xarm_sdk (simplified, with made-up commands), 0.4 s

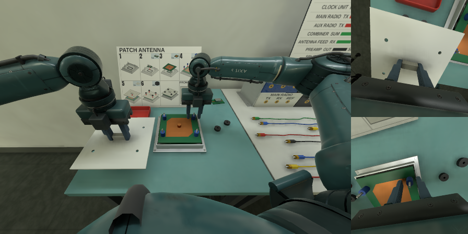R 453 -205 860, 0 0 -100, -28 -96 0, 36. L 380 80 906, 1 -1 -100, -27 -96 0, 39. Base. Head -16 42. Camera 110 -23 1193, 71 -21 -67, -28 -96 0
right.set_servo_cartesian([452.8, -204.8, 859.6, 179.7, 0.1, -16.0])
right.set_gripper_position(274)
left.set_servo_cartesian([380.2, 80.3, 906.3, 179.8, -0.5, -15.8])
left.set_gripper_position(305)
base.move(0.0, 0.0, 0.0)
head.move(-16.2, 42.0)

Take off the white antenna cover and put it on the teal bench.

right.set_servo_cartesian([452.5, -205.4, 853.2, 179.8, -0.1, -15.8])
left.set_servo_cartesian([373.0, 113.1, 838.3, 179.9, -0.1, -15.8])
left.set_gripper_position(253)
base.move(-0.1, 0.1, 0.0)
head.move(-16.1, 42.0)
